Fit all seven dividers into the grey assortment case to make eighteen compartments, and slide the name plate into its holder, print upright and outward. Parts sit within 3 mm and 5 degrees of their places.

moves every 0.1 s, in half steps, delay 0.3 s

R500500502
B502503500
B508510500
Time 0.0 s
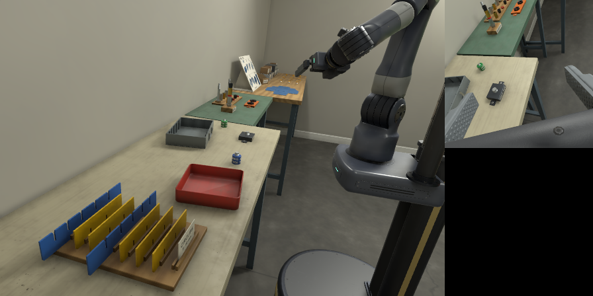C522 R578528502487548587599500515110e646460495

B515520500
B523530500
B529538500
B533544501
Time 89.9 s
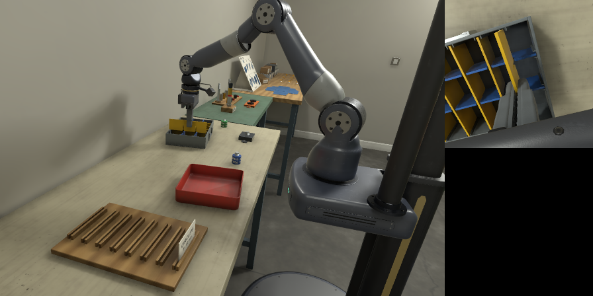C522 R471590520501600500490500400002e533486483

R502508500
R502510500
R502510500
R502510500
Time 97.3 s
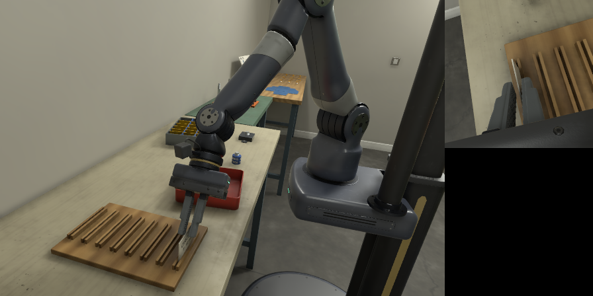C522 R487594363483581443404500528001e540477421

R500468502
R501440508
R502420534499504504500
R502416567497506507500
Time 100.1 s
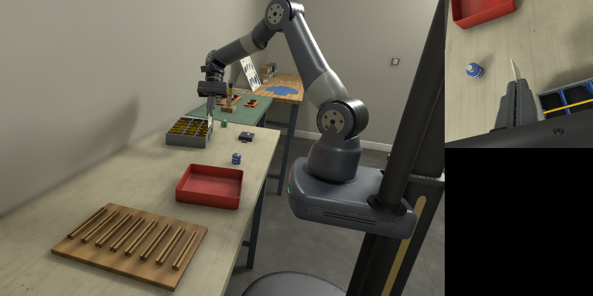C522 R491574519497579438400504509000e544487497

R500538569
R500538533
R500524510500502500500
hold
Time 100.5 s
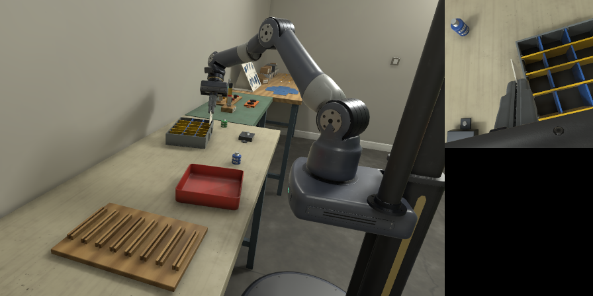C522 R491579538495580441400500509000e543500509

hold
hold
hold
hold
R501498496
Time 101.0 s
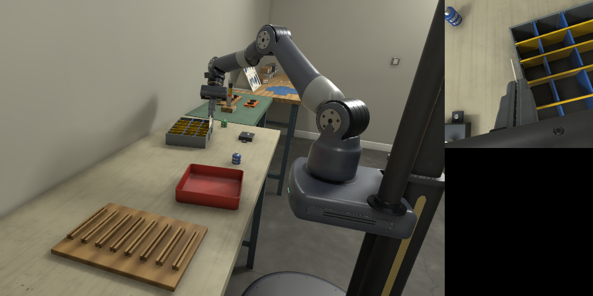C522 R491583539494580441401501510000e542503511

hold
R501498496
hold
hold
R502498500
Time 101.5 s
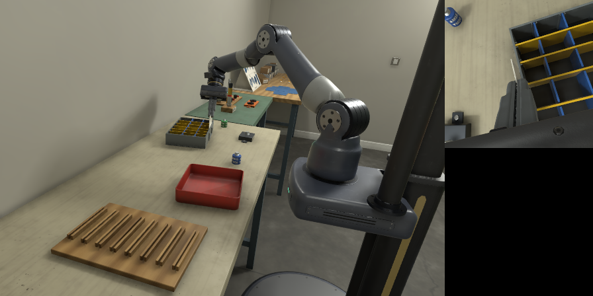C522 R491583539494580441401501510000e542502511

R504502501
R507506503
R506508501498500502500
R504508501
R502508500
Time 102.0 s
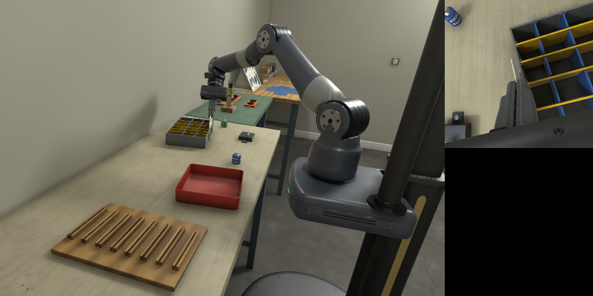C522 R492583539494580441401501510000e542502511

R500508498
R496506499
R496504499
R498506498
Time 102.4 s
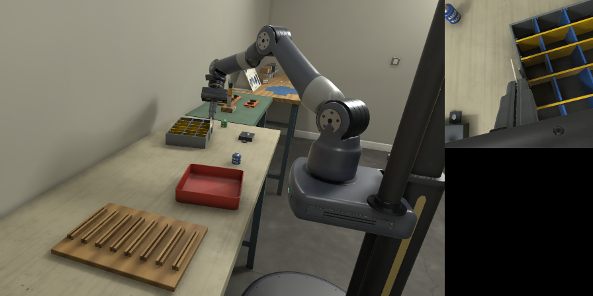C522 R492586539494580440401500510000e542503512

R500510498
R500512500
R500510500
R502508500
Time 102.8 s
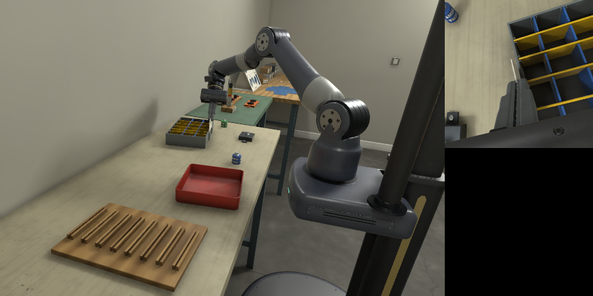C522 R491587539494580440401500510000e542505512

R502510498
R502510498
R502510498
R502510500
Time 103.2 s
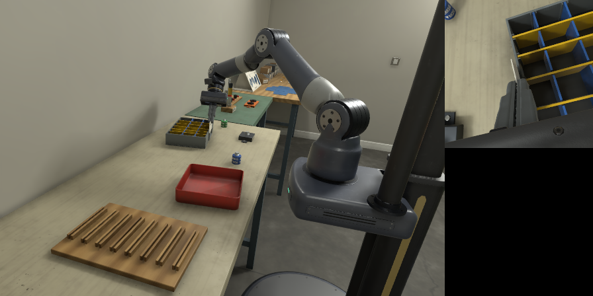C522 R491590539494580440401500510000e541506513

R502510500
R502510498
R500510498
R500510498
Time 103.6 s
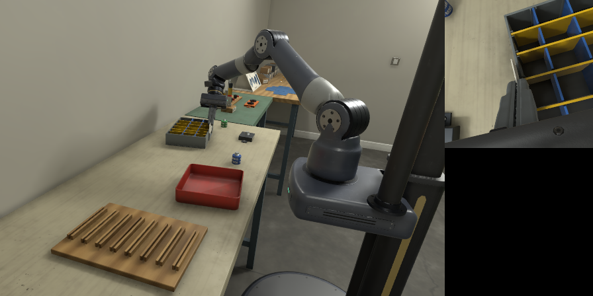C522 R492592539494580440401500510000e541507513

R502508500
hold
hold
R502498500
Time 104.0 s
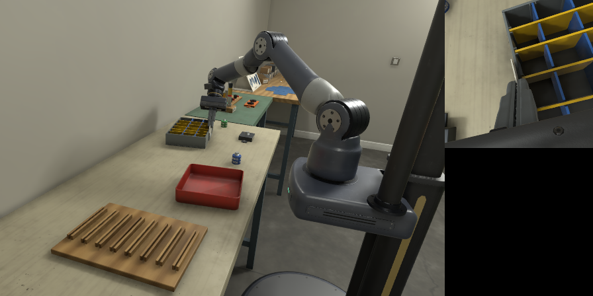C522 R491594539494580440401500510000e541508514

hold
hold
hold
R500498498500500500515
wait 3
R502490500
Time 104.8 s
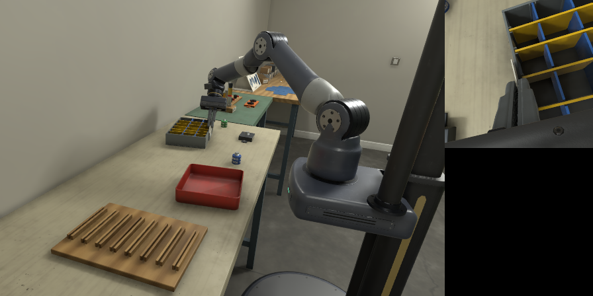C522 R491594539494580440401500510012e541508514

R504466497
R508438497502500500540
R517418493502500500540
R532412488500500500539
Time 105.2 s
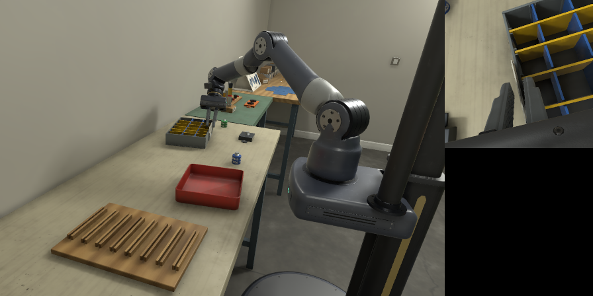C522 R491591539494580440401500510015e541506513

R552418483
R563436478
R558456481
R542474486
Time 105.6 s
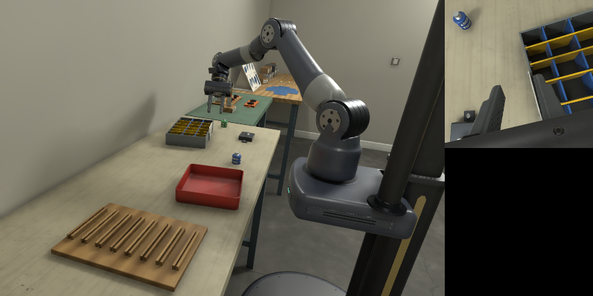C522 R498574537494580440401500510048e547494507

R523488492
hold
hold
hold
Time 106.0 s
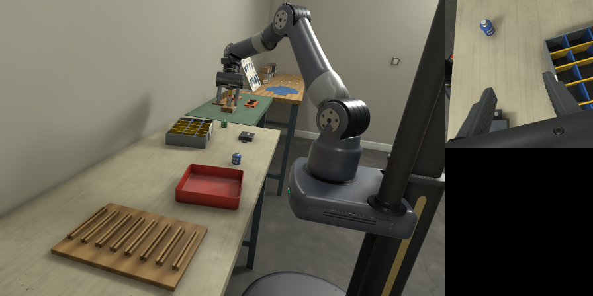C522 R507567534493580440401500510060e553486503

hold
hold
hold
hold
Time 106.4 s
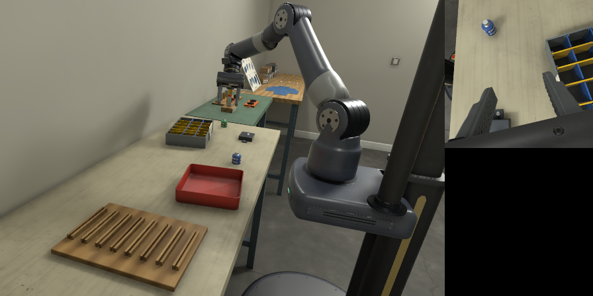C522 R507567534494580440401500510060e553486503

hold
hold
hold
hold
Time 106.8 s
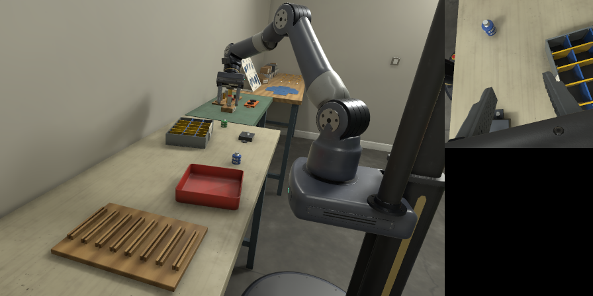C522 R507567534494580440401500510060e553486503

done
